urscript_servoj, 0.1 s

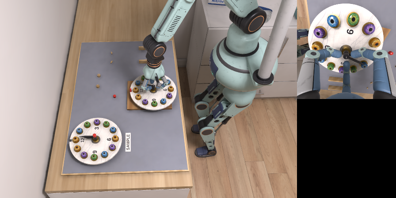R joints -24 30 113 -3 32 45, 409 190 80, 0 1 -100, 95 -32 0, 26, tips 0 -21 132, 18 10 132, -18 11 133. Torso joints 309. Base. Camera 469 1031 1126, -3 -59 -81, -100 4 0
servoj([-0.4218, 0.5228, 1.9727, -0.0576, 0.5558, 0.7939])
rq_move(209)
set_thumb([0.000, -0.021, 0.132])
set_index([0.018, 0.010, 0.132])
set_middle([-0.018, 0.011, 0.133])
set_torso([0.309])
set_base([0.000, 0.000, 0.0000])

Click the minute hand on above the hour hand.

rq_move(226)
set_thumb([0.000, -0.016, 0.132])
set_index([0.014, 0.008, 0.132])
set_middle([-0.014, 0.008, 0.133])
